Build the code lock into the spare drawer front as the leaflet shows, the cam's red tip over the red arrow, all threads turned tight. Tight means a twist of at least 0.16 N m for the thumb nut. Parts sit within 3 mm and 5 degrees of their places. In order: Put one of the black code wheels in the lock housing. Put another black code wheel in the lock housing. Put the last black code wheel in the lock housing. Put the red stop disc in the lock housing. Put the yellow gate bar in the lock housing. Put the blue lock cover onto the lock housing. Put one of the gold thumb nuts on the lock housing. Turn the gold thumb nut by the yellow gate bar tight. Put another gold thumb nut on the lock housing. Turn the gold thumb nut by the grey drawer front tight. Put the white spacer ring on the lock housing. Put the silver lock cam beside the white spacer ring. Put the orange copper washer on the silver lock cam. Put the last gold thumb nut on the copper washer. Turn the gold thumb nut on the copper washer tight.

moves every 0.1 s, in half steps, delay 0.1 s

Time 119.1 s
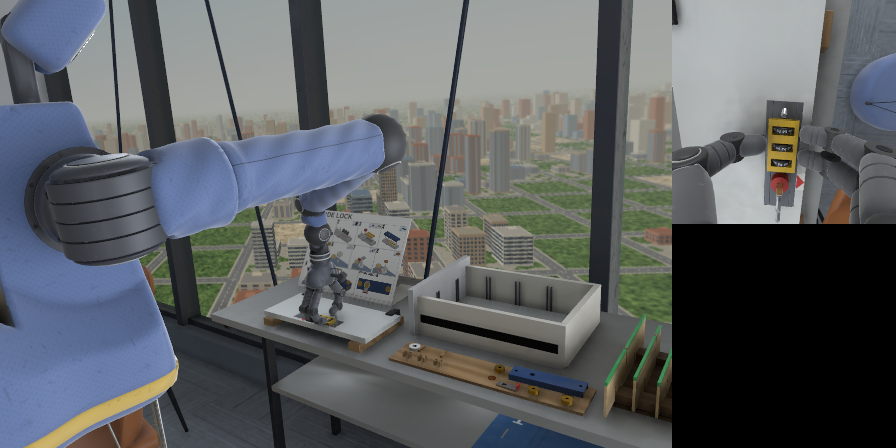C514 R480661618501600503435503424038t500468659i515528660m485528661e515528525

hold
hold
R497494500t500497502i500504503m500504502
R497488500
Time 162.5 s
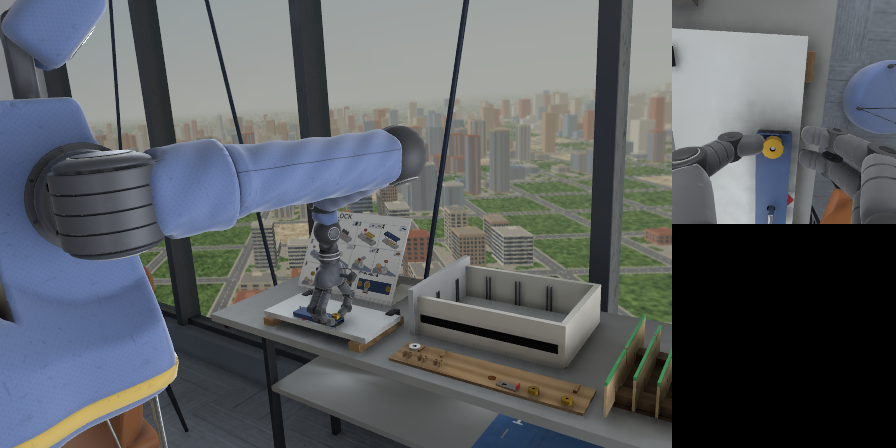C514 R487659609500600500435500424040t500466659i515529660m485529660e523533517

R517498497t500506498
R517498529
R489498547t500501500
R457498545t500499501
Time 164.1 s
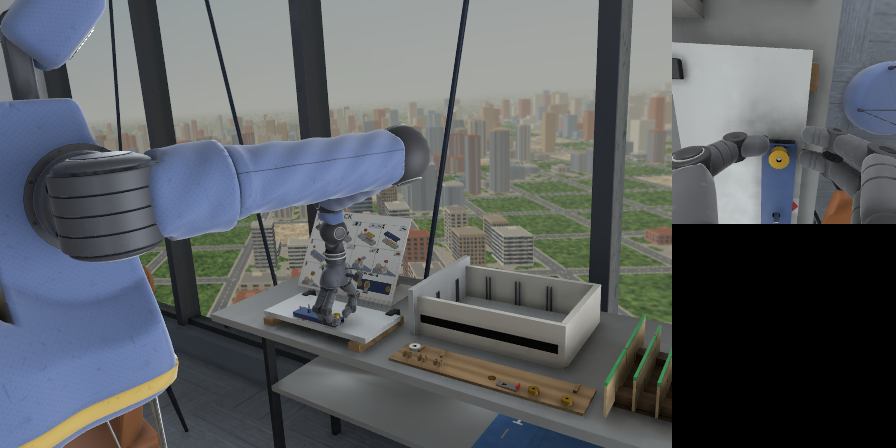C514 R490659610500600500434499425035t500472658i515529660m485529660e525533515

R449496513
R459496481
R492498474
R517498486
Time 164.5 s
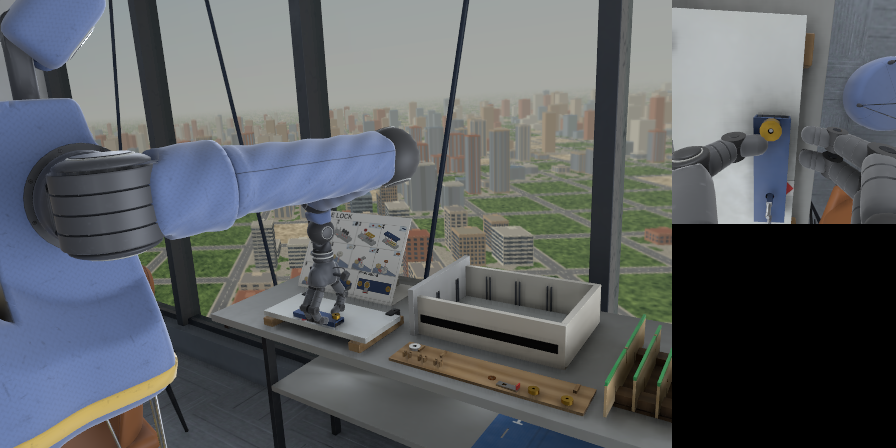C514 R481659612500600500434500425038t500469659i515529660m485529660e521534520

R527500485
R526500478e517496483
R519498471t500505499
R513498470t500505498
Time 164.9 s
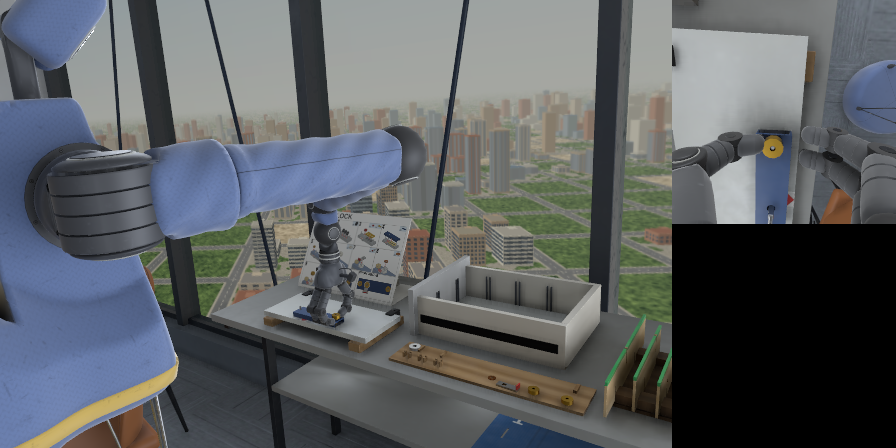C514 R487659609500600500435500424040t500466660i515529660m485529660e523533517

R516498496t500506498
R517498529
R488498548t500501500
R458498549t500498501
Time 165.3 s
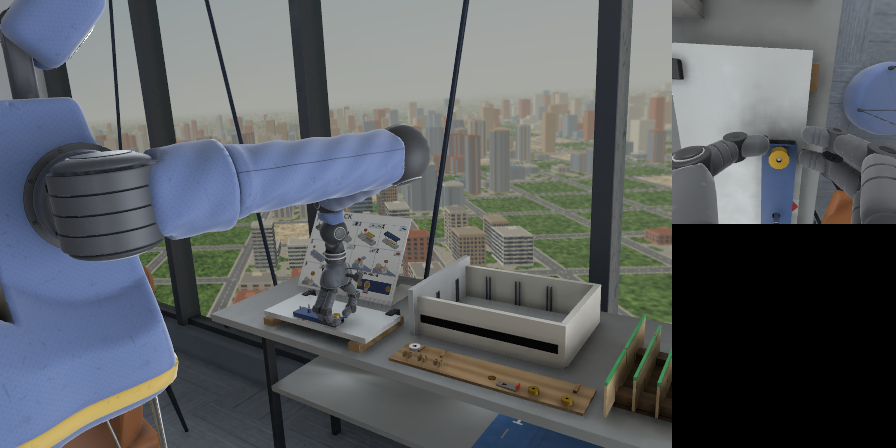C514 R490659610500600500434499425035t500472658i515529660m485529660e525533515

R464498529
hold
hold
R499498499
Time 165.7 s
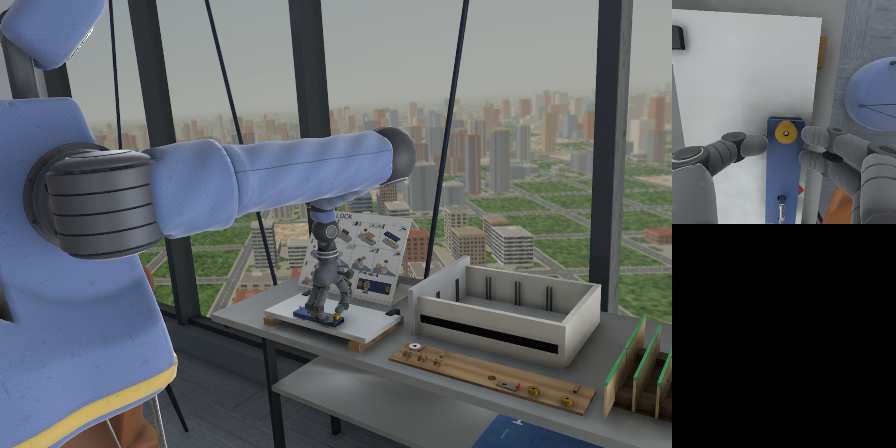C514 R485659615500600499434499425037t500470659i515529660m485529660e519534521

hold
hold
R494498503
hold
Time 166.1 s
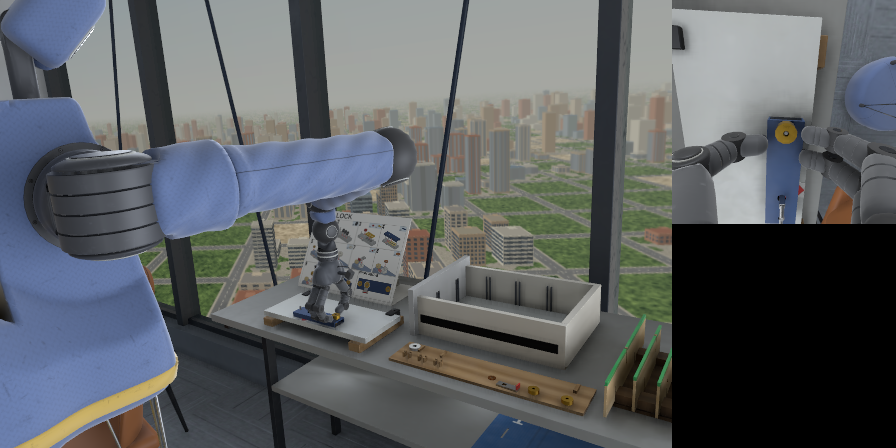C514 R485660615500600500434500425037t500470659i515529660m485529660e519534521

hold
hold
R483496483
R472496469
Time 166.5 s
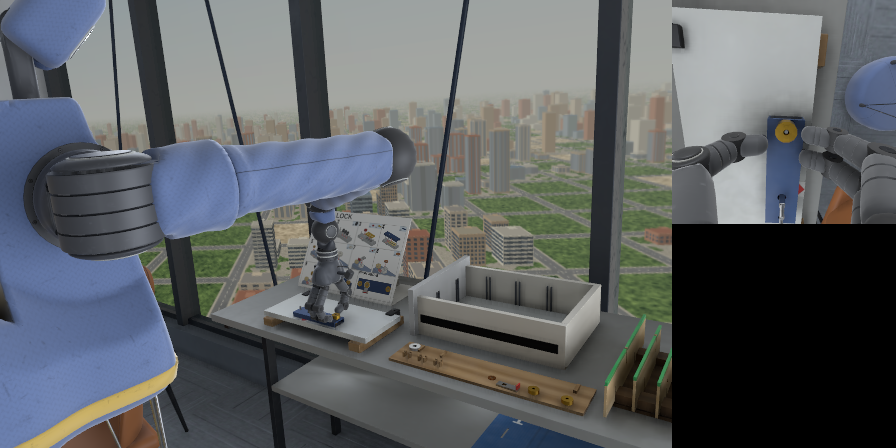C514 R484659615500600500434500425037t500470659i515529660m485529660e519534521

R490496473
R517498486
R527500485t500502499
R526500478t500504498
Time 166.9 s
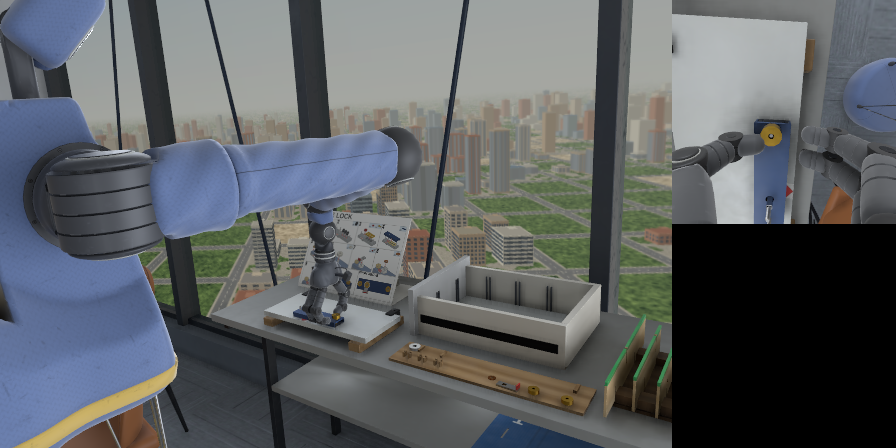C514 R484659611500600500435500424040t500467660i515529660m485529660e522534519

R519498471
R513498470t500505498
R514498497t500506498e501496499
R515498530
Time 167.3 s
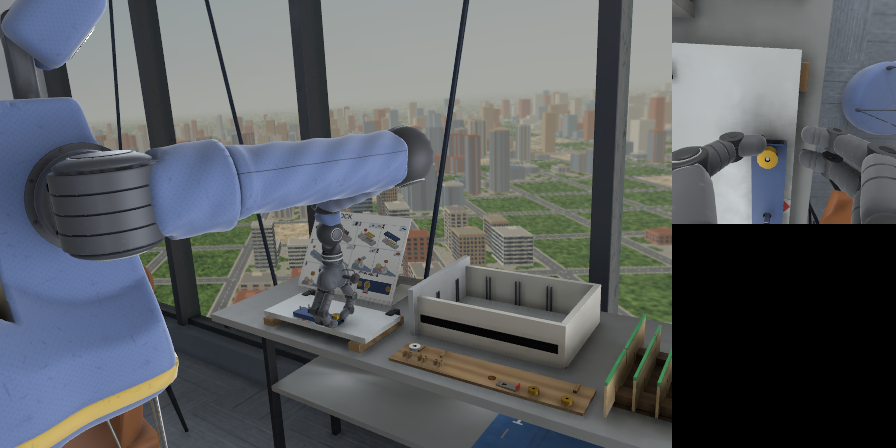C514 R488659606500600500434500425037t500469658i515529660m485529660e526534513

R488496548t500501500
R457498545t500498501
R449498513
R462496481
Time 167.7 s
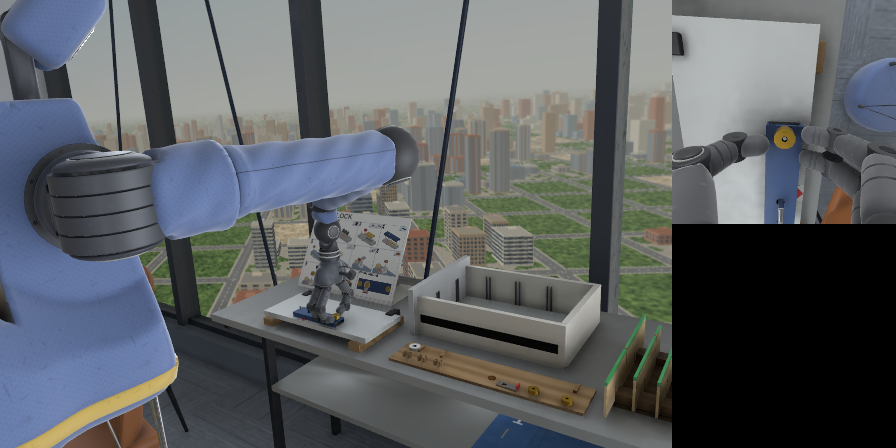C514 R483660614500600499434499425036t500470658i515529660m485529660e520534521

R492496474
R517498486
R527500485
R526500478
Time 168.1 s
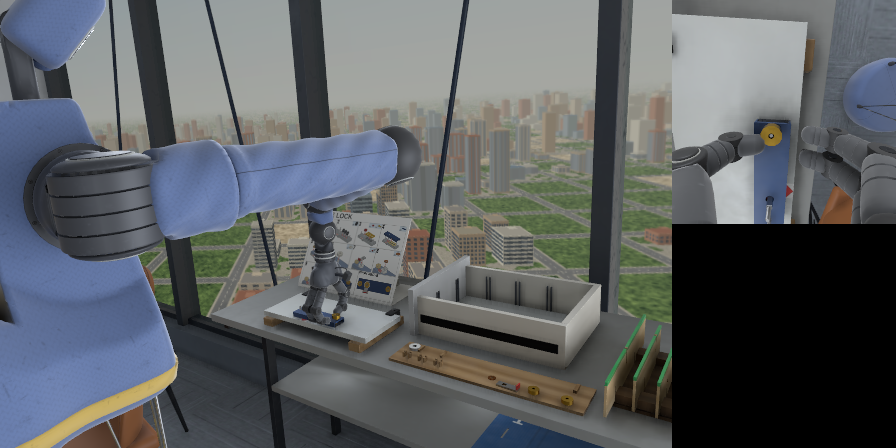C514 R484659611500600500435500424040t500467659i515529660m485529660e521534519

R517498469t500504499
R513498470t500505498
R517498497t500506498
R517498529
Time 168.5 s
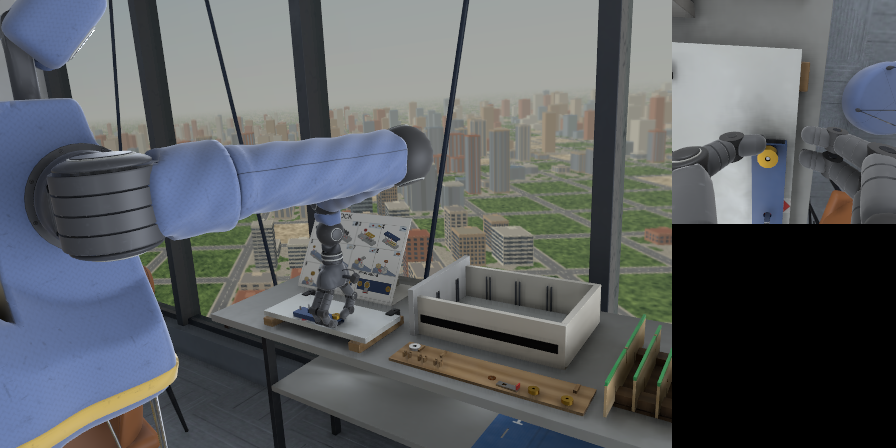C514 R489659606500600500434500424038t500469659i515529660m485529660e526533514

R488498548t500501500
R457500545t500498501
R449498513
R461496480e500498503
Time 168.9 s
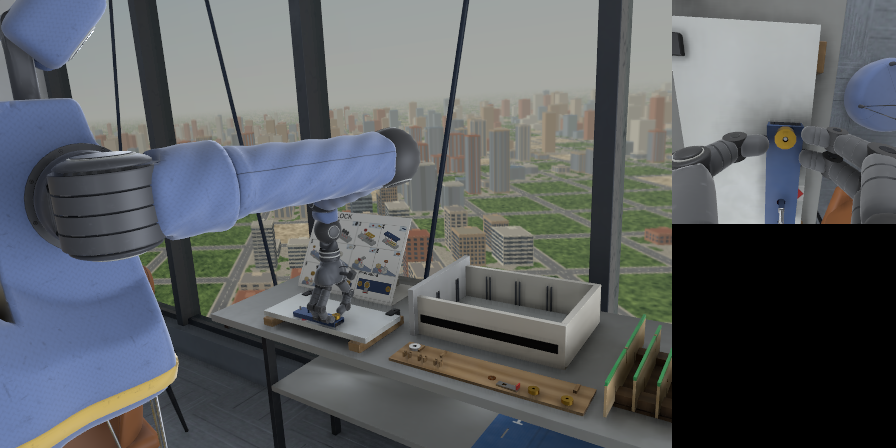C514 R485660615500600499434499425036t500471658i515529660m485529660e520535520

R490496473
R516498485
R527500485
R526500478t500504498
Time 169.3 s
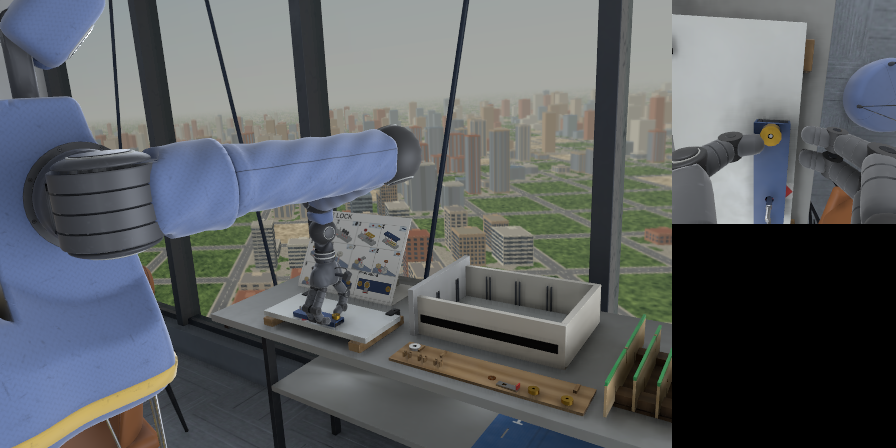C514 R484659611500600500435500424041t500466660i515529660m485529660e521533519

R519498471t500505498
R512498472t500506498
R516498499t500506498
R517498529
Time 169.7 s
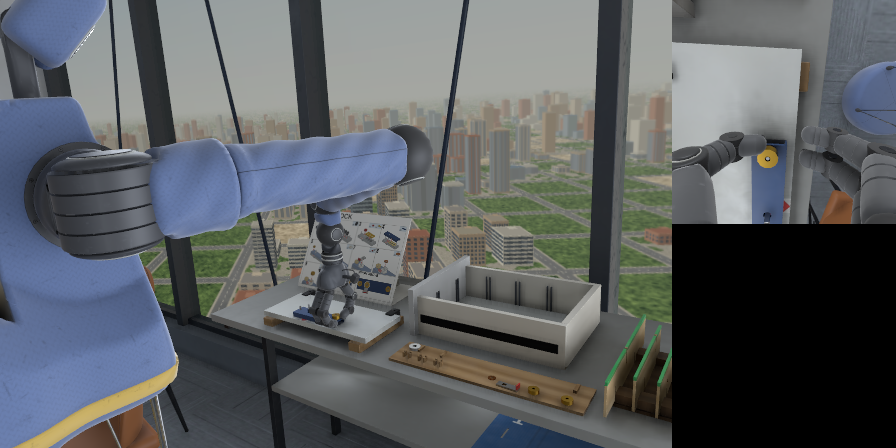C514 R488659606500600500434500424037t500469658i515529660m485529660e526533514

R489498547t500501500
R456498546t500498501
R449498513
R459496481
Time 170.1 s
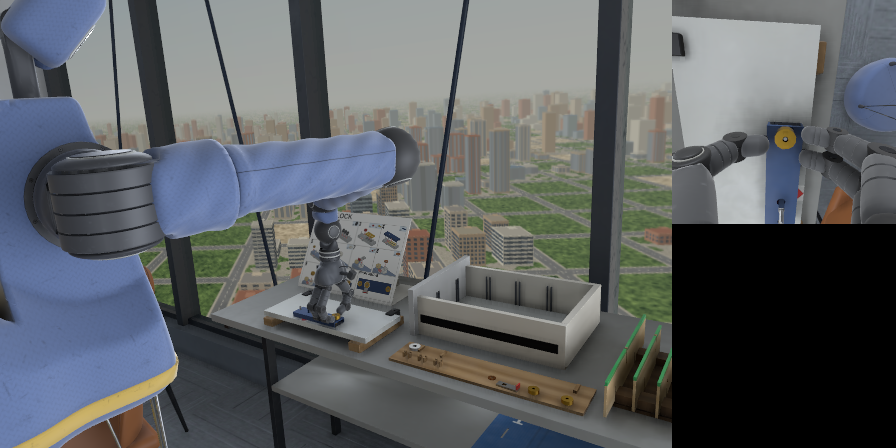C514 R484659615500600499434499424036t500471658i515529660m485529660e520534520

R490496473
R517498483
R529500483
R526500478t500504499
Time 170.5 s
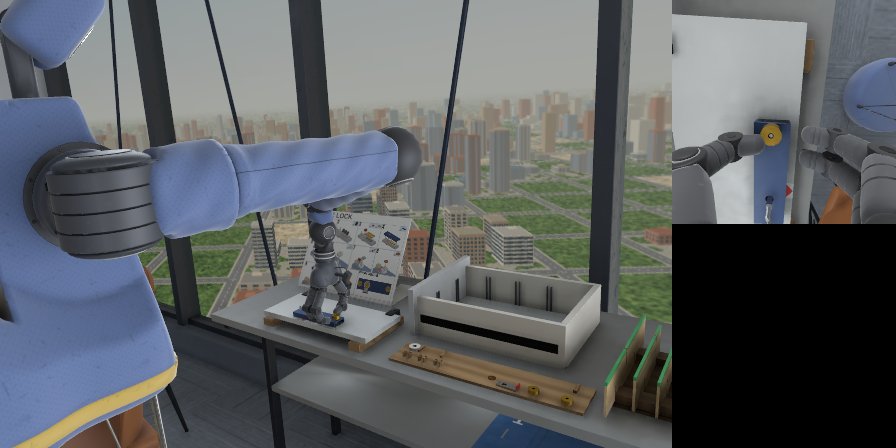C514 R485659611500600500435500424041t500466660i515529660m485529660e523534518

R519500471
R512498472t500506498
R514498497e501496499
R517498529t500505498
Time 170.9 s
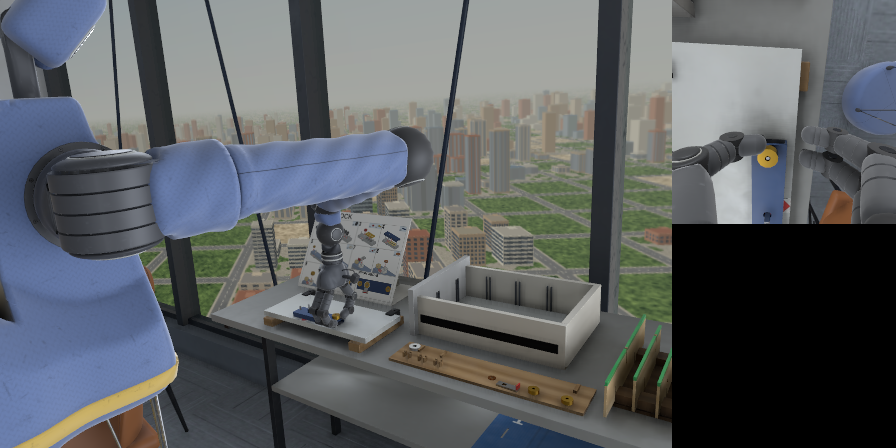C514 R489659606500600500434500425036t500470658i515529660m485529660e526533514

R489498547t500501500
R460498548t500498501
R464498529
hold
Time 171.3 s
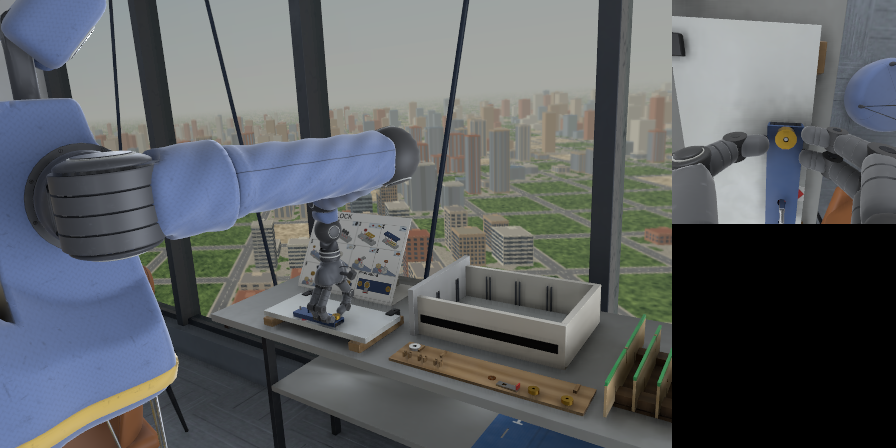C514 R485660615500600499434499424036t500471658i515529660m485529660e520534520

R499496499
hold
hold
hold
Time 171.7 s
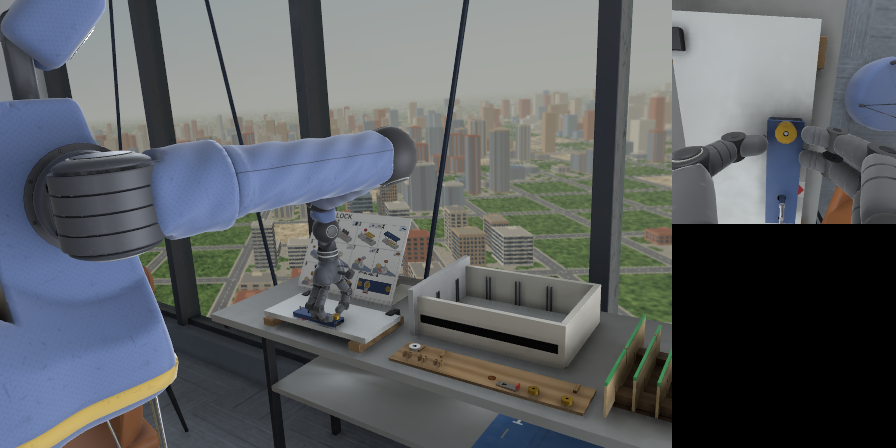C514 R485659615500600500434500425037t500470659i515529660m485529660e519534521

R480498486
R468500473
R489500477
R516498487
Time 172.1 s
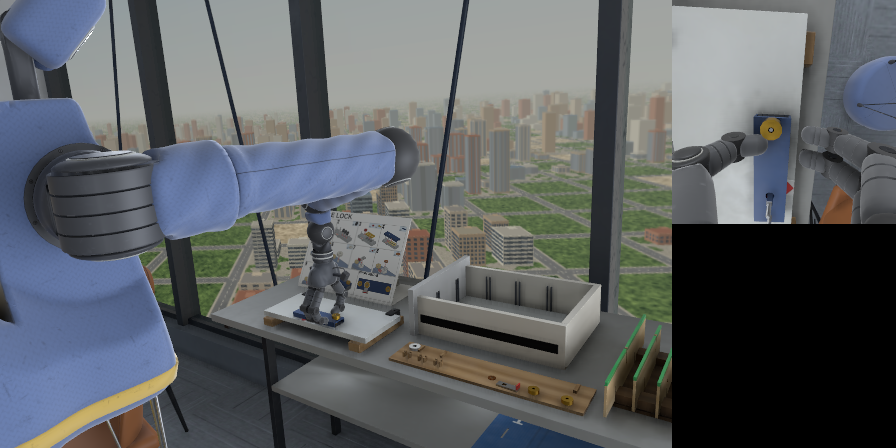C514 R481660612500600500435500424037t500469659i515529660m485529660e520534520

R528498486
R526498478t500502499
R519498471t500503499
R513498470t500505498
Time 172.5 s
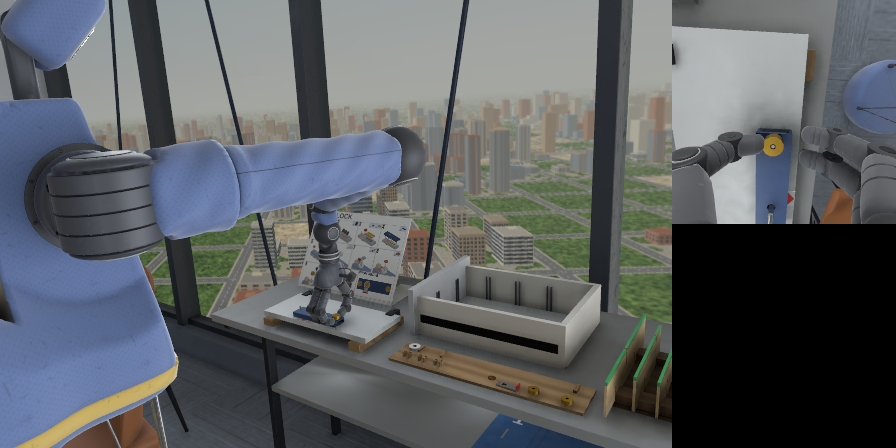C514 R486659609500600500435500424040t500466660i515529660m485529660e523534517

R516498496
R517498529t500505498
R488498548t500501500
R456498546t500499500
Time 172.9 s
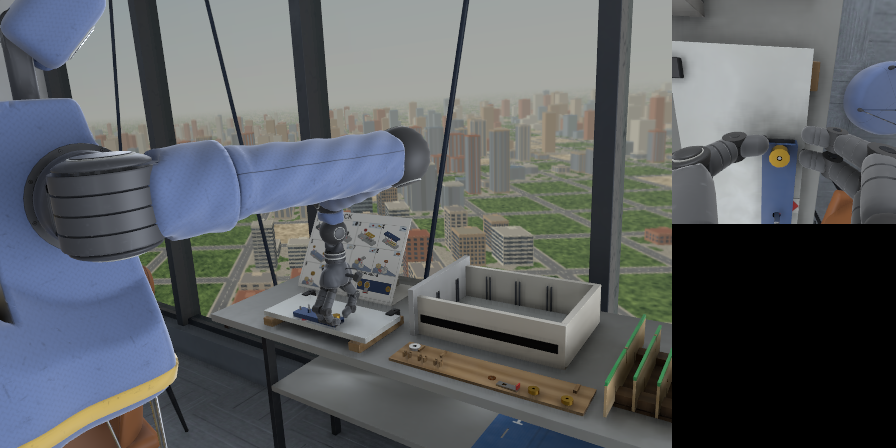C514 R490659610500600500434499425035t500471658i515529660m485529660e525534515

R449498513t500498501e476500527
R461498480
R492496474
R517498486
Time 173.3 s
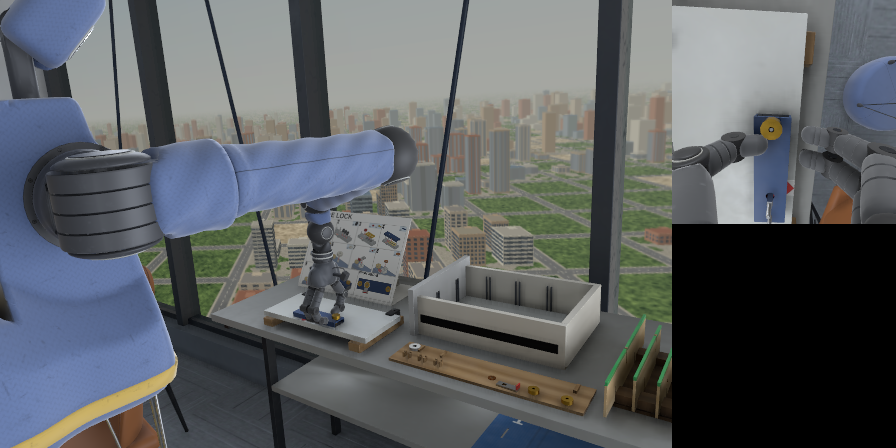C514 R481660612500600500434500425037t500469659i515529660m485529660e520534520

R528498486
R526500478t500503499
R519498471
R512498472t500505498
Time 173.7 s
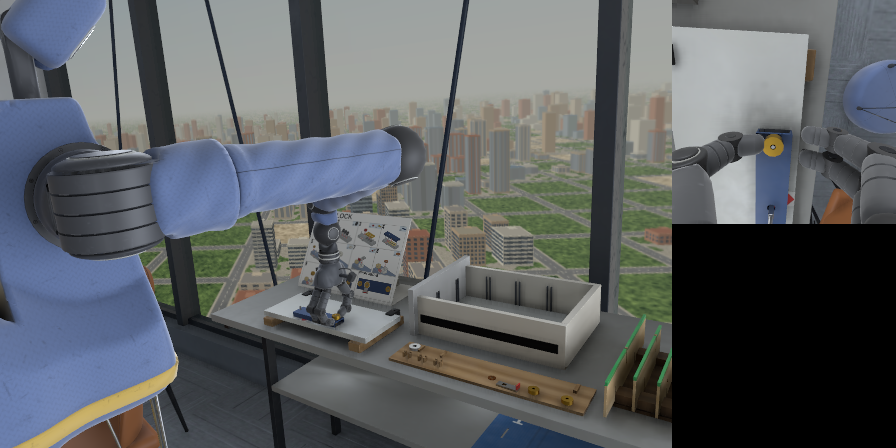C514 R487660609500600500435500424040t500466659i515529660m485529660e523534517

R514498497
R517498526500496500500t500505498
R501498535500480500500t500502500
R483498528500460500500t500499501
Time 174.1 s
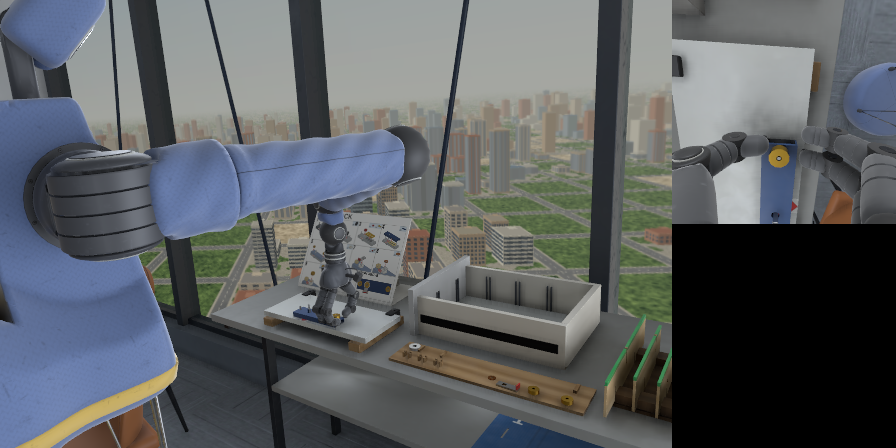C514 R490660610499600500437499422035t500471658i515529660m485529660e525534515

R483496514501444499500
R493496504501438499500
R497498500500442500500t500499500
R499498499500452500500e490478510
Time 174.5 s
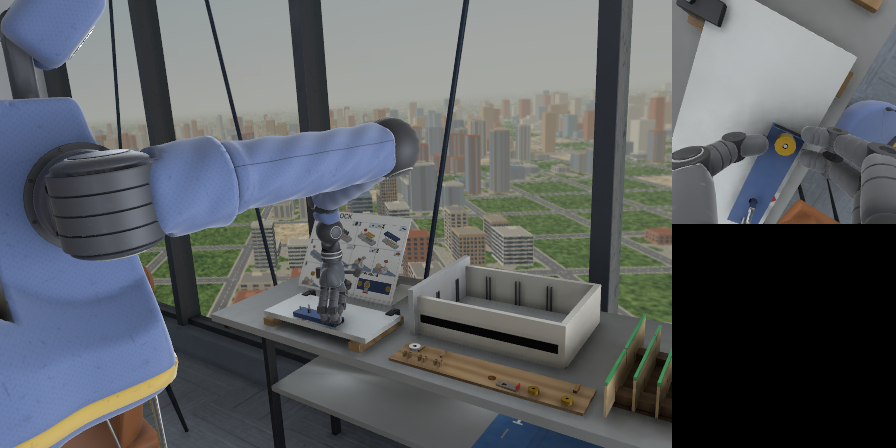C514 R488660613500600500474500403036t500470659i515529660m485529660e521530520

R497496500500472500500
R497496500500490500500
hold
hold
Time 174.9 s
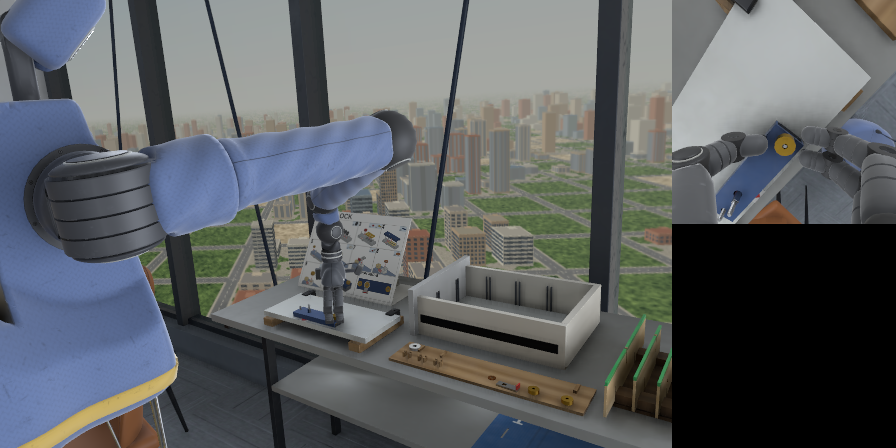C514 R488659613500600500492500400037t500470659i515529660m485529660e519526521

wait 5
R499496499t500505500i500496500m500495500
hold
Ri500496500m500495500
R499498499t500503500i500496500m500495500
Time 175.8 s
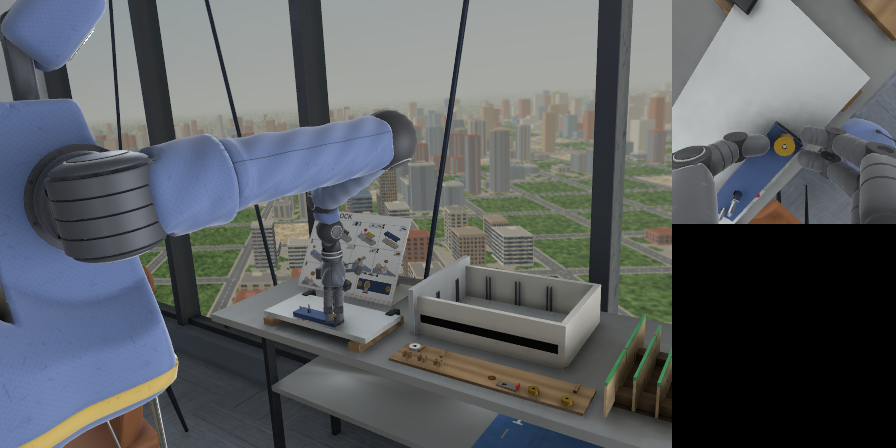C514 R488659613500600500492500400031t500473659i515527660m485526660e520526521

Ri500496500m500495500
Rt500502500i500496501m500495500
Rt500503500i500496501m500495500
Rt500504500i500495500m500495500
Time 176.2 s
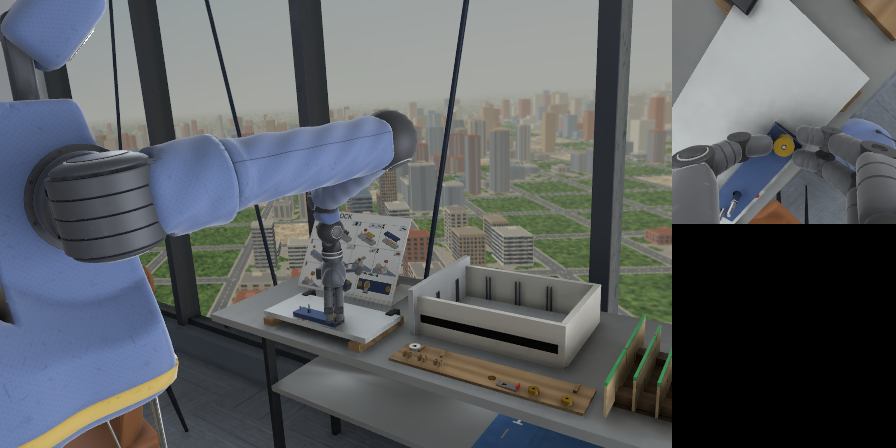C514 R488659613500600500492500400023t500476659i515522660m485520660e520526520

Rt500499500i500495500m500495500
R497498500500502500500i500495500m500499500
R497498500500508500500i500495500
R497498500500516500500i500495500m500501500
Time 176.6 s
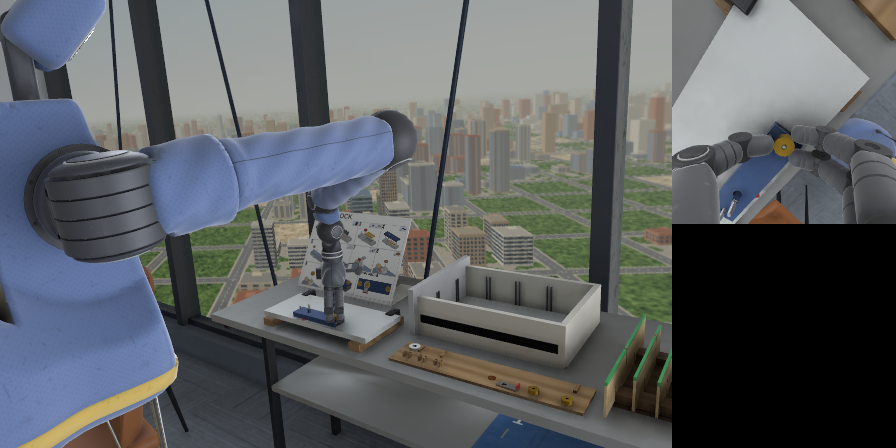C514 R488659613500600500491500400018t500476659i515517660m485517661e520526520

R499498501499530499500i500495500
R499498501500542497500t500504499i500499499m500498499
R497498500501546499500t500507497i500497497m500494497
R497498500500548500500t500510496i500495496m500492496
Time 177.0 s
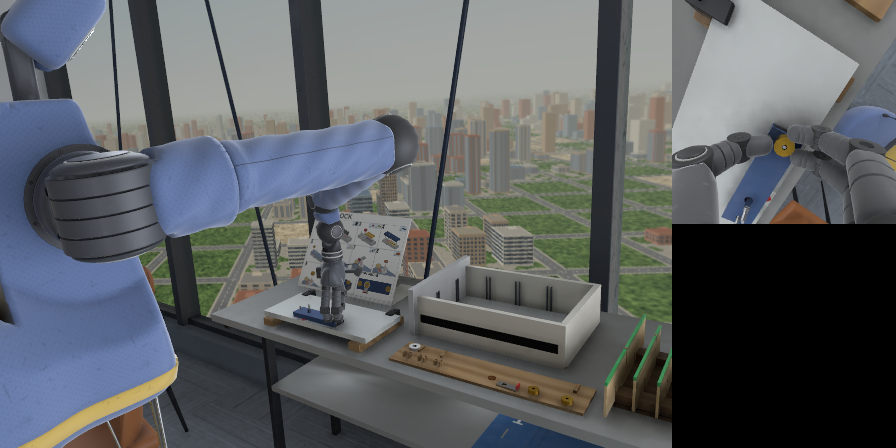C514 R488659613500600500470500405017t500476659i515513661m485518661e521529520

R497498500500548500500t500508496i500494496m500491496
R496498501500546500500i500495498m500492497
R497496500499546499500t500506497m500491496
R497496503499548499500m500492496e496516501
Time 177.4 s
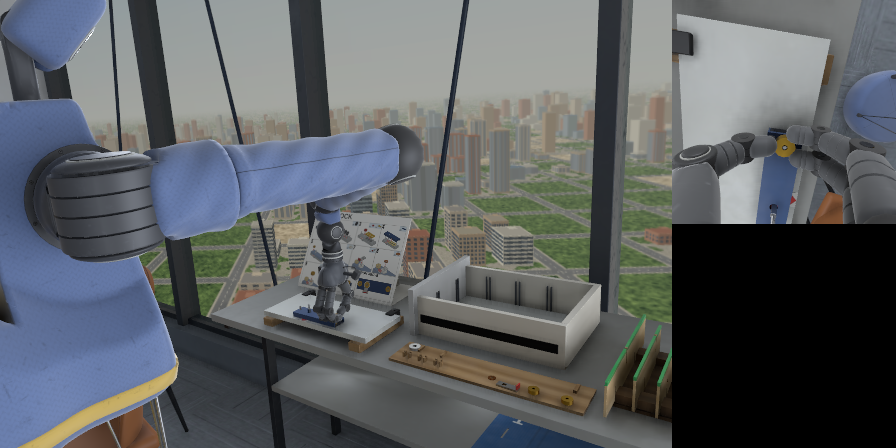C514 R488659612500600500439500421011t500480657i515512659m485517660e522534518

R497498503500548500500i500495497e494492508
R499496501500546500500
R497496503499546499500
R497498503500548500500e499510504
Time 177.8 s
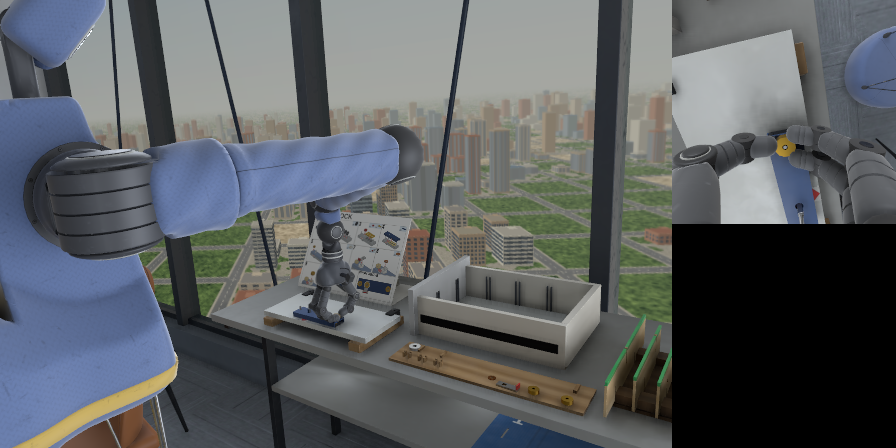C514 R488659612500600500415500447011t500481657i515512659m485517660e522534518

R497498503500548500500e494490508
R499496501500546500500
R499496501499546499500e496506504
R500496503499548499500
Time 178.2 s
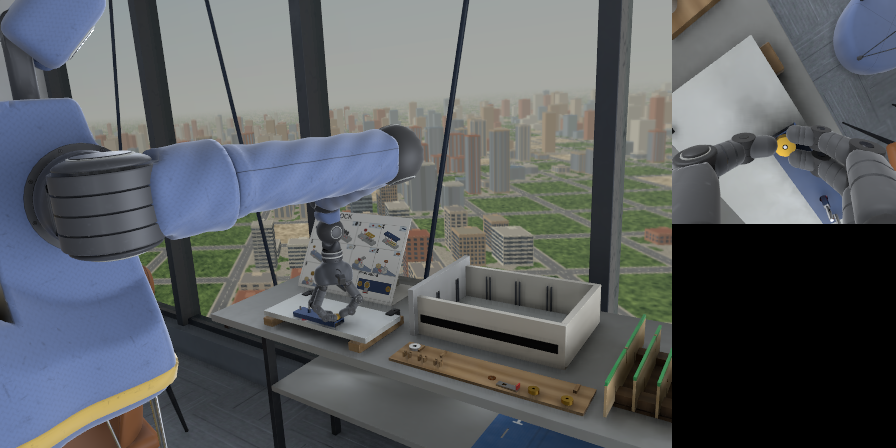C514 R488659612500600500401500485011t500481657i515512659m485516660e522534518

R499496504500548500500e497504506
R500496503500544500500e494486508
R500496503500526500500
R500496503500510500500
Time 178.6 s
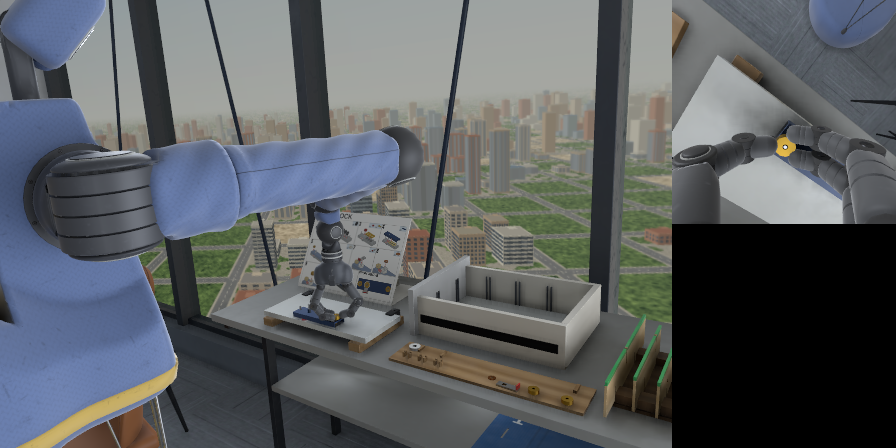C514 R488659612500600500401500517011t500481657i515512659m485516660e522533518

hold
hold
R497498500
hold
hold
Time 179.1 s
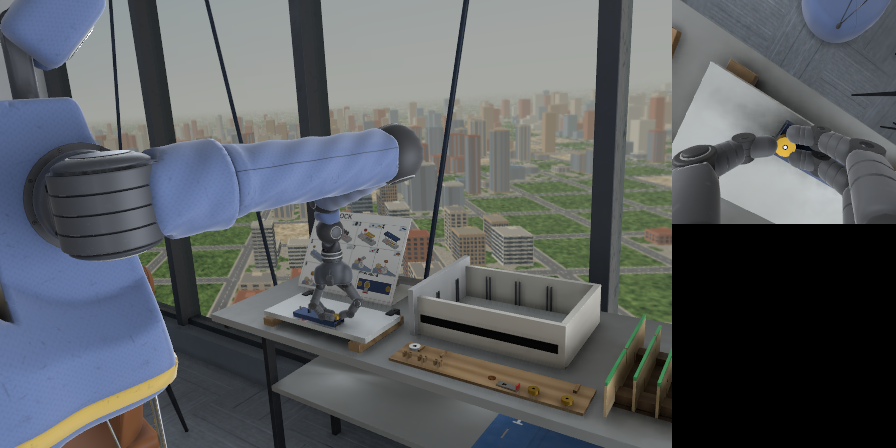C514 R488660612500600500402500519011t500481657i515512659m485516660e522533518

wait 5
Rt500505498m500493497
R499496501500496500500t500503499i500498499m500497499
R500496503500490500500t500499500i500501500m500500501
R500496503500486500500t500498500i500502500m500502500
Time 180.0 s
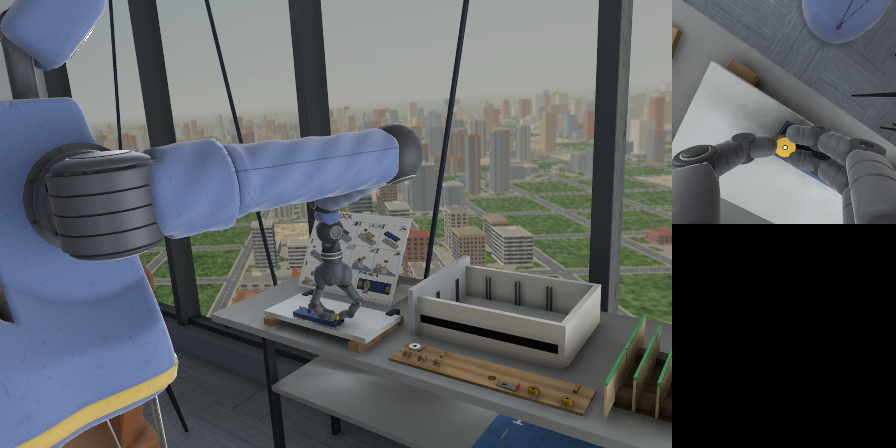C514 R488659612500600500402500518011t500481657i515512659m485516660e522533518

R500498503500480500500t500497500i500502500m500503500
R500498503500456500500t500496500i500503499m500504499
R499498501500430500500t500496500i500507499m500505499
R497498500500420500500t500498501i500508500m500505500e486468514
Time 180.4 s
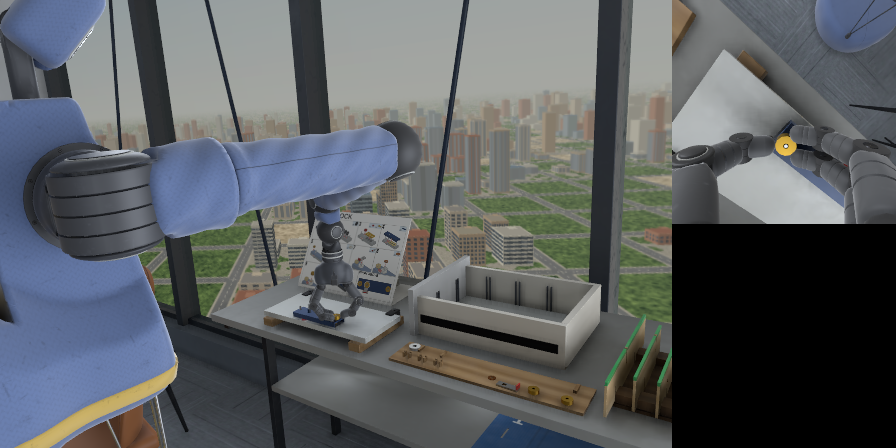C514 R488659612500600500400500498018t500478657i515516660m485519660e521531519

R497498500500418500500i500508500m500503500
R497496500500416500500i500503501m500501501
R497498500500418500500
R497498500500418500500i500498500e480468517
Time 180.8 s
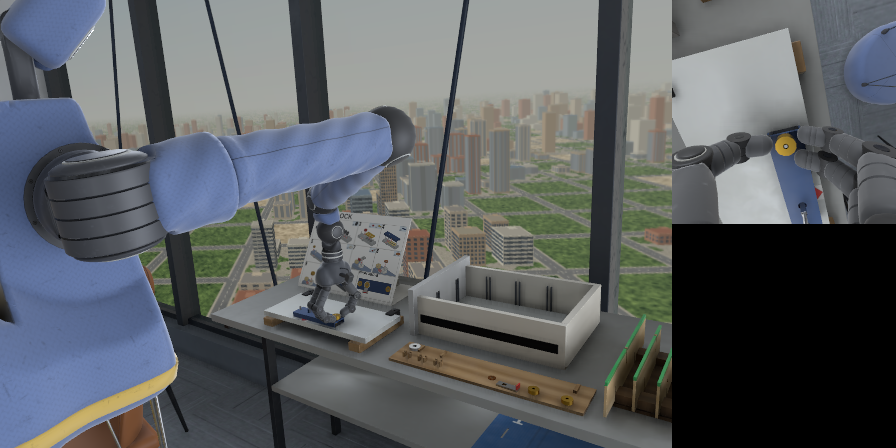C514 R488659613500600500420500440026t500475658i515525660m485524660e519523521

R499498499500418500500
R499496499500418500500i500499500
R497498500500424500500
R497498500500452500500
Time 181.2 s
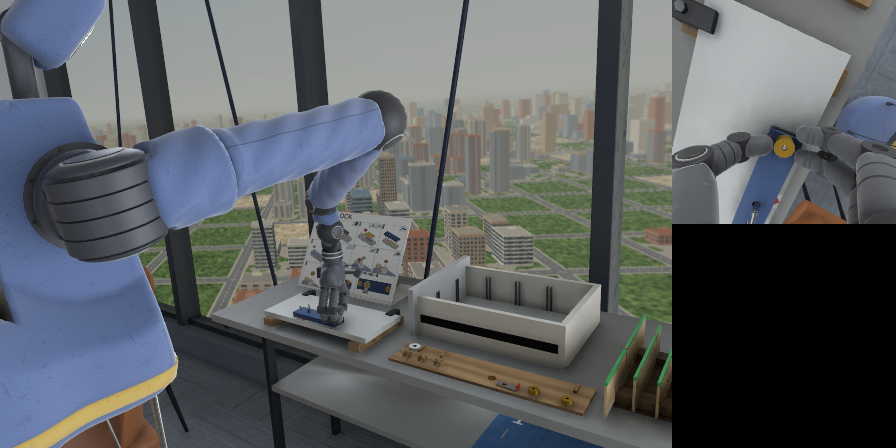C514 R488659613500600499471499404025t500476658i515523660m485524660e515515524

hold
hold
hold
R499496501t500505500i500495500m500494499
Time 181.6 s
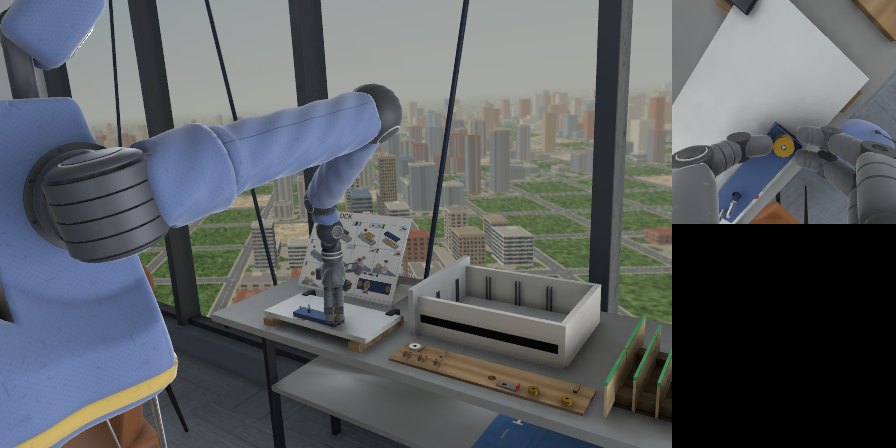C514 R488659613500600499492499400025t500476658i515523660m485524660e513513525

R497496503
Ri500495500m500495500
Rt500498500i500495500m500495500
Ri500495500m500501500
